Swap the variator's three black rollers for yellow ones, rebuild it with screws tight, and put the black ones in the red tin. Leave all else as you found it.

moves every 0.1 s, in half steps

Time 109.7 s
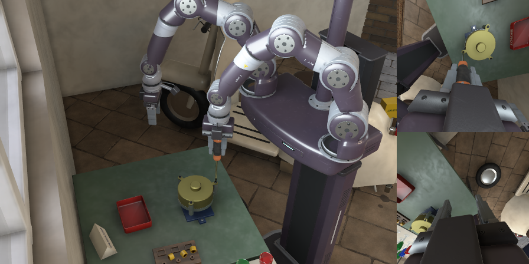C539 R460762590500600500512500599060e496644586 L518750528500600499403500526030e559638516

L503498497500616500500
L501498499500616500500
L501500499500614500500
L501500499500616500500
L503498500501616501500
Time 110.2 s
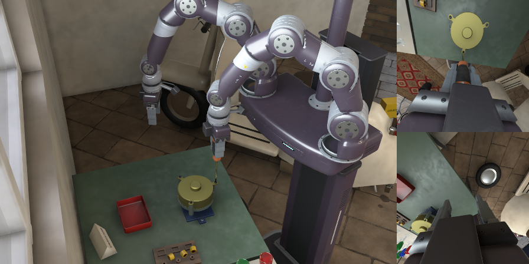C539 R460762590500600500512500599060e496644586 L518750528500600500481500598030e558638515

L503496500500616503500
L501498499499616501500
L501498499499616501500
L501498499500616500500
L503498500500616500500
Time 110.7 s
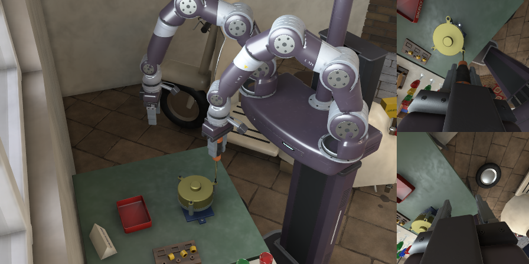C539 R460762590500600500512500599060e496644586 L518750528500600500580500560030e558638515

L503498500499614501500
L503498500500614503500
L503498500501616501500
L503498500499608501500
L503498500499566501500
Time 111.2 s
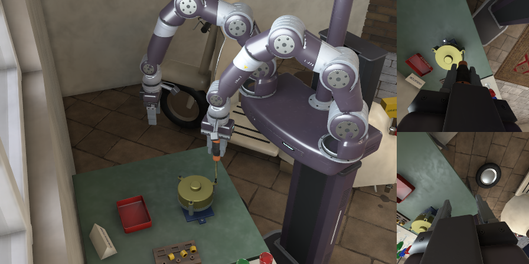C539 R460762590500600500512500599060e496644586 L518750528500600500591500458030e558638515

L503498500500522500500
hold
L503498500500500500500
hold
L503500500
L503504500
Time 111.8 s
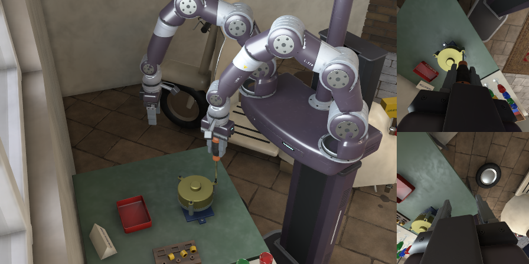C539 R460762590500600500512500599060e496644586 L517750528500600500586500449030e558638515

L503508500
L503510500500494500500
L503506500500470500500
L504502498501442501500
L504502498501414501500
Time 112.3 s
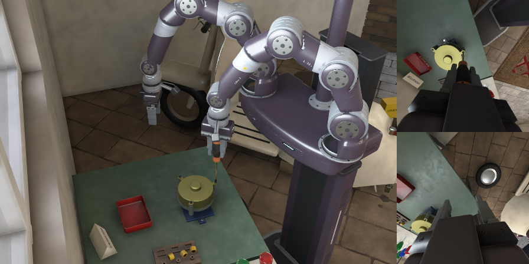C539 R460762590500600500512500599060e495644586 L518751528500600500598500478030e558639516

L504502498500394500500
L504502498501386499500
L503502497501382499500
L504502498500382500500
L506502497500382500500
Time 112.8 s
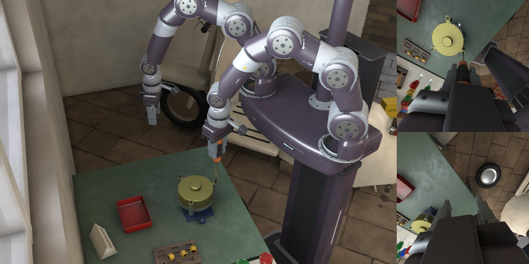C539 R460762590500600500512500599060e495644586 L518751528500600500564500577030e558639516

L506502497500384500500
L504502498501384499500
L506502500501382499500
L506502500500382500500
L506502500500384500500
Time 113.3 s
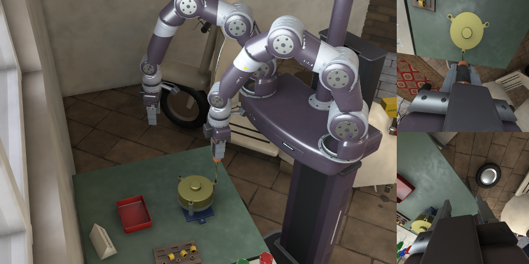C539 R460762590500600500512500599060e495644586 L518751528499600500460500592030e558639516

L506502500501382499500
L506502500501382499500
L504502501501384499500
L504502501501382499500
L504502501501382499500
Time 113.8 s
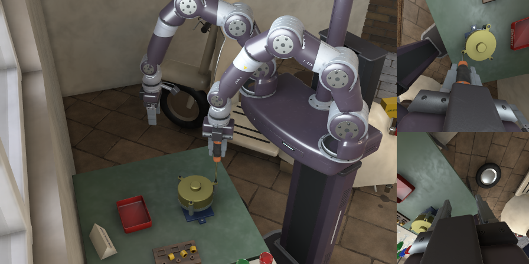C539 R460762590500600500512500599060e496644586 L518751528500600500400500504030e558639516

L504502501501384499500
L504502501501384499500
L504502501501382499500
L504502501501390499500
L504502501501432499500
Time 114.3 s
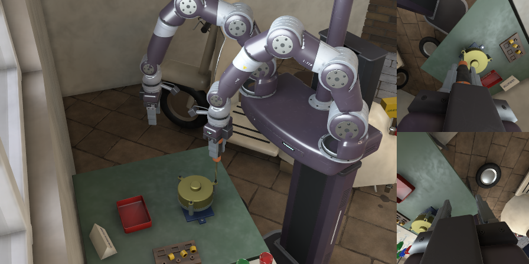C539 R460762590500600500512500599060e495644586 L518751528500600499446499416030e558639516

hold
L504502501501496499500
hold
L506500500
L506494500
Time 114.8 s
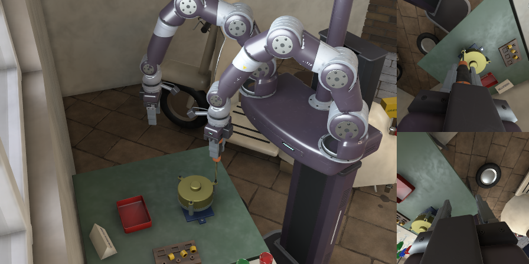C539 R460762590500600500512500599060e495644586 L518751528500600499450500414030e558639516

L504486501501504499500
L504486501501528499500
L503494500501558501500
L504498498499586501500
L504498498499606501500
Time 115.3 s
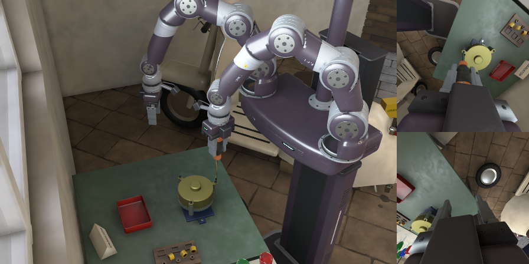C539 R460762590500600500512500599060e496644586 L518749529500600499413500450030e559638516

L504498498500614500500
L504500498500616500500
L504498498500616500500
L504498498500616500500
L503498497500616500500
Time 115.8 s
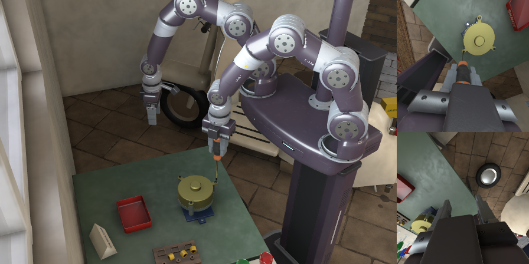C539 R460762590500600500512500599060e496644586 L518750528500600499417501556030e559638516

L503498497500616500500
L503498497501614501500
L501498499500614503500
L501498499499616501500
L501498499499616501500
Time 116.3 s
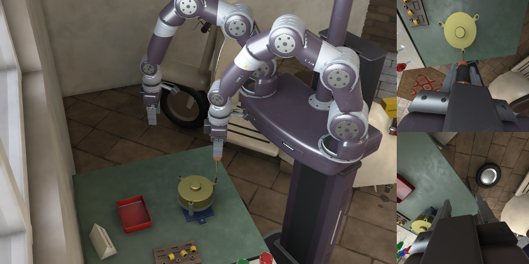C539 R460762590500600500512500599060e496644586 L518750528500600500513500599030e559638515

L501498499500616500500
L501498499500616500500
L501498499499616501500
L501498499499616501500
L501498501499616501500
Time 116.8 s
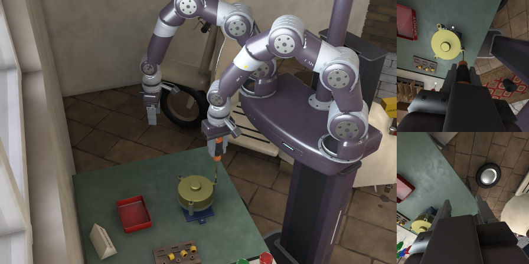C539 R460762590500600500512500599060e496644586 L518750528500600500595500532030e559638515

L501498501500614500500
L501498501500616500500
L503498500501608501500
L503498500501566501500
hold
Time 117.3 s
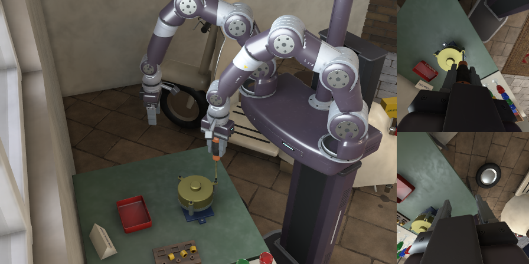C539 R460762590500600500512500599060e496644586 L517750528500600501587500450030e558638515

L503498500499504501500
hold
hold
L504500498
L503504497500498500500
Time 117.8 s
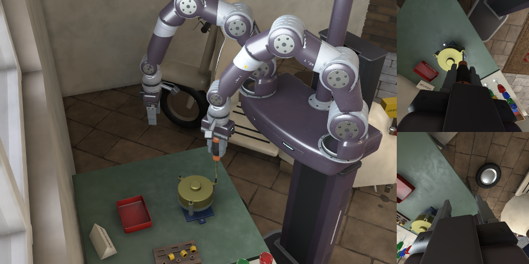C539 R460762590500600500512500599060e496644586 L518750528500600500586500449030e558638516

L501508499
L503508500500494500500
L503504500500472500500
L504502498500442500500
L504502498501414501500
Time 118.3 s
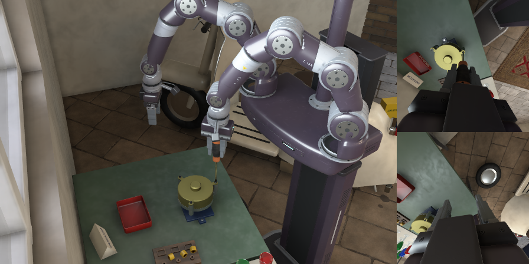C539 R460762590500600500512500599060e495644586 L517751528500600500598500479030e558639516

L503502497501394501500
L503502497501384499500
L503502497501382499500
L504502498500384500500
L504502498500384500500
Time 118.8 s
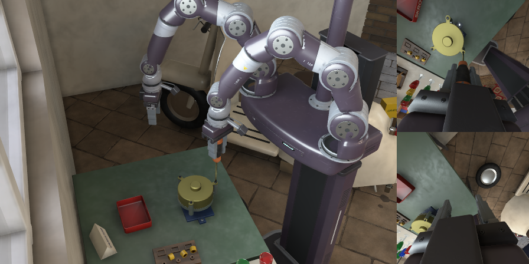C539 R460762591500600500512500599060e495644586 L518751528500600500564500577030e558639516

L504502498500384500500
L504502498500382500500
L504502498500382500500
L504502498500384500500
L504502498500384500500
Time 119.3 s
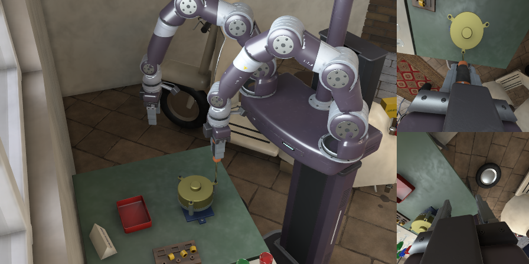C539 R460762590500600500512500599060e495644586 L518751528500600500460500591030e558639516

L504502498500382500500
L504502498500382500500
L504502498500384500500
L504502498500384500500
L504502498500384500500
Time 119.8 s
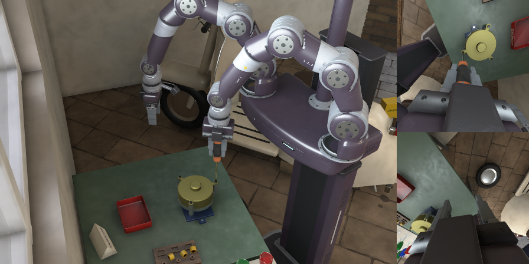C539 R460762590500600500512500599060e496644586 L518751528500600500400500504030e558639516

L503502500500382497500
L503502500500382497500
L506502500500384500500
L506502500500392500500
L504502498500432500500
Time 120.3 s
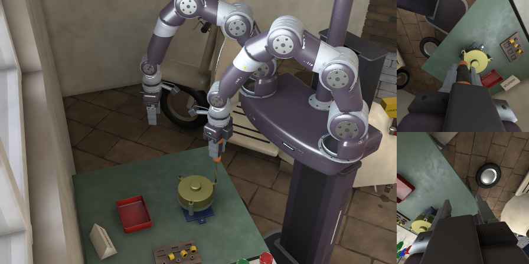C539 R460762590500600500512500599060e495644586 L518751528500600500445500417030e558639516

L504502498501476499500
hold
L504502501499498499500
hold
hold
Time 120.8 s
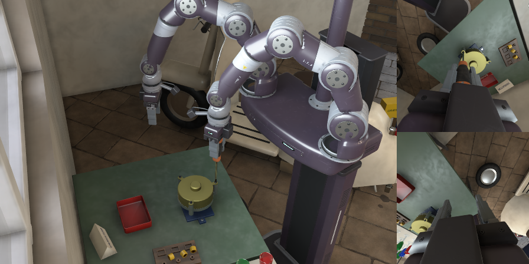C539 R460762591500600500512500599060e495644586 L518751528500600499449500414030e558639516

L504494498
L504486498501506499500
L504488498500530500500
L504494498500556500500
L504498498500582500500
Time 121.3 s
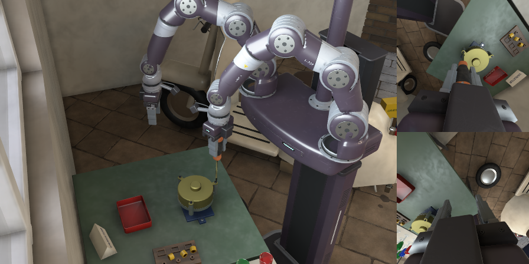C539 R460762590500600500512500599060e496644586 L518749528501600500425500433030e559638516

L503498500500598500500
L504498498500606500500
L504498498501608501500
L504498498501606501500
L503498497499606501500
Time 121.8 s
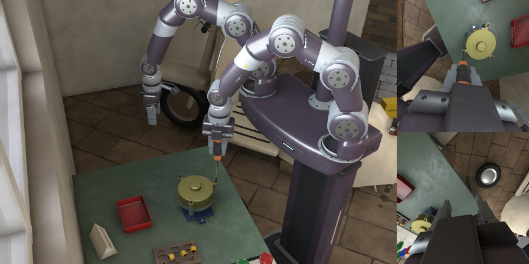C539 R460762590500600500512500599060e496644586 L518749528500600500404500528030e559638515

L501498499499608501500
L501498499500608500500
L501498499500606500500
L501498499500606500500
L504498498499606501500
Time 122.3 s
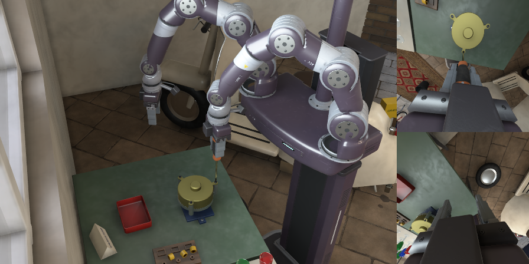C539 R460762590500600500512500599060e496644586 L518749528500600500474500597030e559638515

L504498498499606501500
L501498499500608500500
L500498500500600500500
L501498499500562500500
L503498500
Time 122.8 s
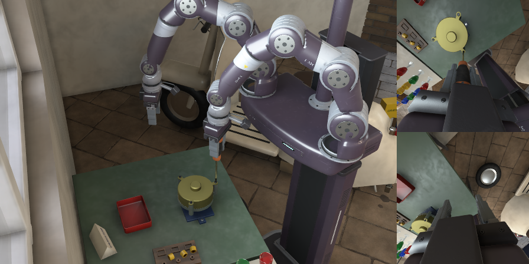C539 R460762590500600500512500599060e496644586 L518749528500600500551500586030e559638515

hold
hold
L503500500
L503504500
L503508500
L503510500501496501500
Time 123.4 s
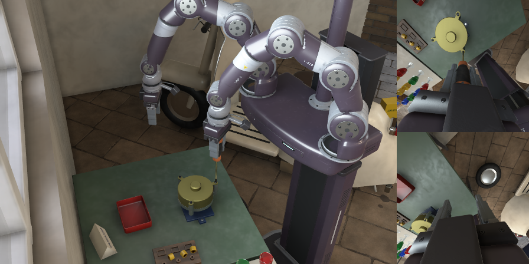C539 R460762590500600500512500599060e496644586 L518751528500600500551500586030e558639516

L501506499501472501500
L504502498500442500500
L504502498500416500500
L504502498500400500500
L503502497500394500500
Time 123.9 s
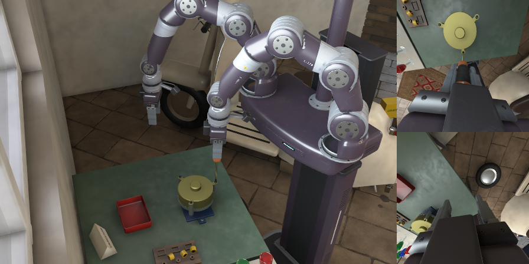C539 R460762591500600500512500599060e495644586 L518751528500600500493500600030e558639516

L503502497500392500500
L504502498500392500500
L504502498500392500500
L504502498500392500500
L504502498500392500500
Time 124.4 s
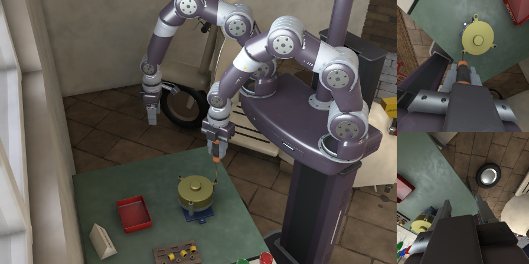C539 R460762590500600500512500599060e495644586 L518751528500600500411500546030e558639516

L504502498499392499500
L504502498499392499500
L504502498500392500500
L506502497500392500500
L504502498499392499500
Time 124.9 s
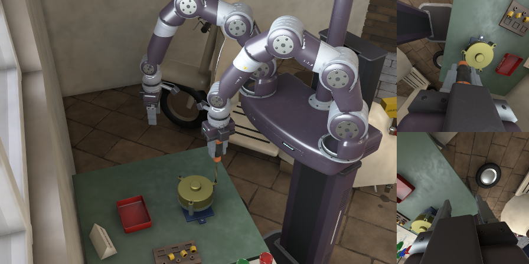C539 R460762590500600500512500599060e496644586 L518751528500600500415500448030e558639516

L504502498500398497500
L504502498499438499500
L506502500500478500500
hold
hold
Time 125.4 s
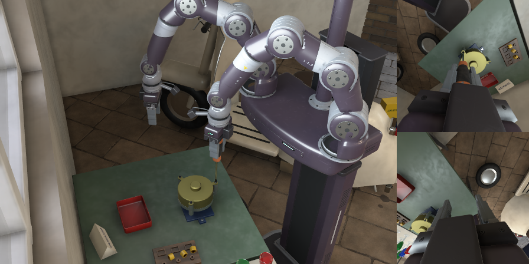C539 R460762590500600500512500599060e495644586 L518751528500600500449500414030e558639516

L504494498
R505498494500496500496 L506482497
R523502467500478500500 L507456496
R542508435500460500500 L511436486500502500500
R551510416500448500500 L528444452499506499500
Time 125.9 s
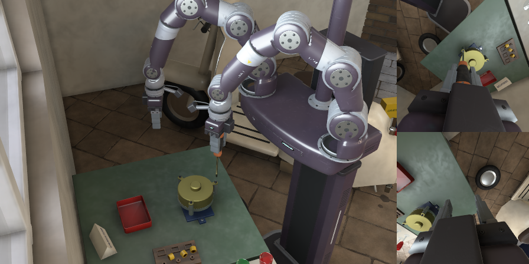C539 R464763583500600500495500600056e497643581 L519743527500600500449500414030e563634513

R555512409500444500500 L543462422499508499500
R554512408499442501500 L549474407499510499500
R554514411499442501500 L551482402499510499500
R554514411499442499500 L552486404
R555514409499442499500 L552486404497502500500
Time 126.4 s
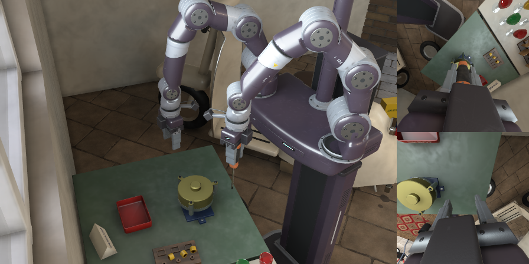C539 R478767558500600501444499583056e500644564 L531736503501600501442501418030e575626502

R555514409497442500500 L554486402
R555512409497442500500 L555486401
R555512409499442499500 L555486401499496499500
R554514411499444499500 L554486402497494500500
R550514415497448500500 L554486402496494499500
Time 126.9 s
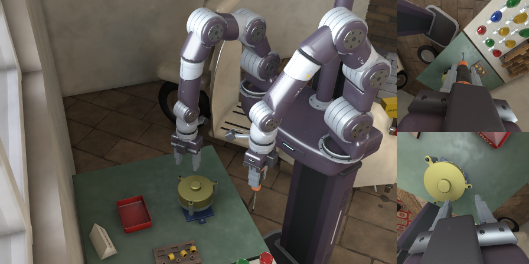C539 R493771533500600501409500541056e508647544 L545733476500600501444501417030e586622493

R543510428497454500500 L554486402497494497500
R527504457499472499500 L554486402497494497500
R510500487499490499500 L552486406
L546488419497496500500
L535490437497496500500
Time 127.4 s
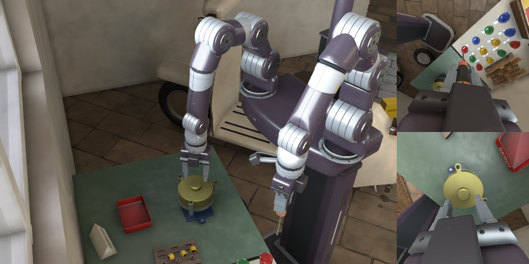C539 R499773523500600500402500520056e513649537 L559729451500600501448501415030e591622485

L522494465
hold
R501500501
hold
hold
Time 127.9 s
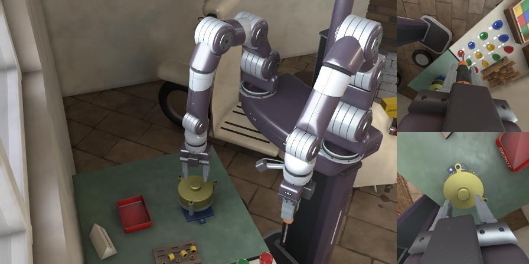C539 R499773523500600500402500520056e513649537 L561729446501600500449500414030e592622484

hold
R500498503 L500498503
L499498504
hold
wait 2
R499526501
